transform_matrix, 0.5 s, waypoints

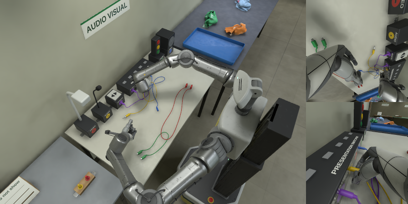R 767 -83 35, 50 -2 -86, -3 -100 0, 1, tips 18 38 121, 19 62 122, 7 49 67, -11 47 60. L 563 272 156, 30 -95 -8, 3 -7 100, 11, tips 17 -31 122, 18 -71 123, 7 -47 80, -11 -44 71. Base. Camera 95 737 1206, 34 -51 -79, -83 -56 0
right matrix: 0.864 -0.034 0.503 0.767 -0.028 -0.999 -0.019 -0.083 0.503 0.003 -0.864 0.035; gripper: 0.001; thumb: 0.018 0.038 0.121; index: 0.019 0.062 0.122; middle: 0.007 0.049 0.067; ring: -0.011 0.047 0.060
left matrix: 0.954 0.028 0.299 0.563 0.300 -0.072 -0.951 0.272 -0.006 0.997 -0.077 0.156; gripper: 0.011; thumb: 0.017 -0.031 0.122; index: 0.018 -0.071 0.123; middle: 0.007 -0.047 0.080; ring: -0.011 -0.044 0.071
base: 0.000 0.000 0.000

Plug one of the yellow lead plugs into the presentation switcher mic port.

right matrix: 0.865 -0.050 0.499 0.764 -0.041 -0.999 -0.030 -0.084 0.500 0.006 -0.866 0.036; gripper: 0.000; thumb: 0.020 0.064 0.109; index: 0.025 0.038 0.107; middle: 0.007 0.048 0.067; ring: -0.011 0.047 0.059
left matrix: 0.954 0.029 0.299 0.564 0.300 -0.073 -0.951 0.272 -0.006 0.997 -0.078 0.155; gripper: 0.012; index: 0.018 -0.069 0.123
base: 0.000 0.000 0.001
